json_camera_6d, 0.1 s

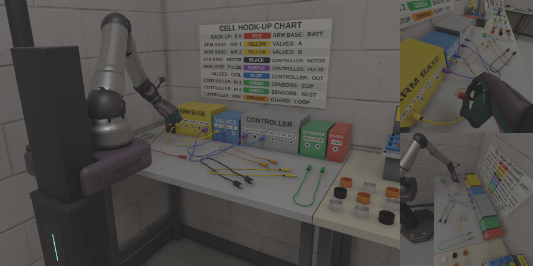R -120 -51 1532, 18 71 69, 82 27 -50, 2, tips 17 34 106, 18 57 108, 7 45 63, -10 42 56, -22 42 51. Base. Camera 509, -4 -96 -29
{"arm": {"position": [-0.120, -0.051, 1.532], "rotation": [0.537, -0.655, 0.532, 0.824, 0.273, -0.496], "gripper": 0.002, "thumb": [0.017, 0.034, 0.106], "index": [0.018, 0.057, 0.108], "middle": [0.007, 0.045, 0.063], "ring": [-0.010, 0.042, 0.056], "little": [-0.022, 0.042, 0.051]}, "base": [0.000, 0.000, 0.000]}

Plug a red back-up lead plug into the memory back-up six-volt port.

{"arm": {"position": [-0.121, -0.051, 1.533], "rotation": [0.537, -0.654, 0.533, 0.825, 0.273, -0.496], "gripper": 0.000, "thumb": [0.020, 0.053, 0.095], "index": [0.022, 0.039, 0.096], "middle": [0.007, 0.045, 0.063], "ring": [-0.010, 0.042, 0.056], "little": [-0.021, 0.041, 0.051]}, "base": [0.001, 0.033, 0.000]}
